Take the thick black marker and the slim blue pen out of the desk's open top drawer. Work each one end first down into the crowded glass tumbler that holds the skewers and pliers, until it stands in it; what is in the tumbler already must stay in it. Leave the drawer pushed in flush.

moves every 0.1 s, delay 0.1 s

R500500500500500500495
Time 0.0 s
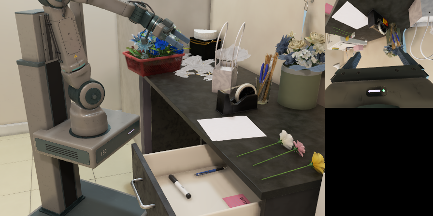C522 R524573591582551476528499596110e410520552

R500502494500505500500
R499504485500512501490
R499508472500521501500
R498511460501530501491
R498513453501537502500
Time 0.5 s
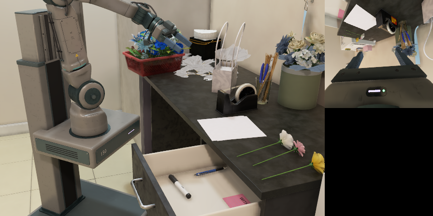C522 R523575583575552459548499588087e412519555

R497514452501539502491
R496514452501540502500
R494514452502540501490
R494514453502539501500
R493514455502539500492
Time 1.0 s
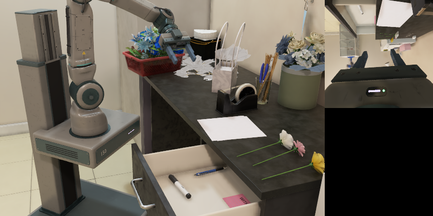C522 R521582559530556423593499536068e429517566

R493515457502539500500
R493516459502539500494
R494518461502539500500
R494519463502539500494
R494520465502539499500
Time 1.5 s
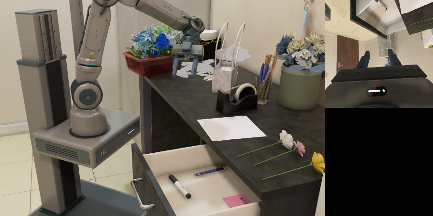C522 R518591537474560424594500467048e451521570

R495521467501539499496e547518496
R496523468501539498500e546521492
R497525470501538498500e545523486
R496526471501538498500e542525479
R498527473501539498496e539527475
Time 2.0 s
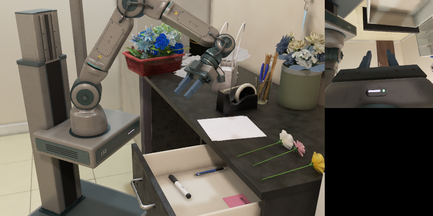C522 R515604519430563465544500410044e479533564

R499529475501539497500
R500530475500539497500
R501532476500538497500
R502533477500538497500
R503534478499539497500
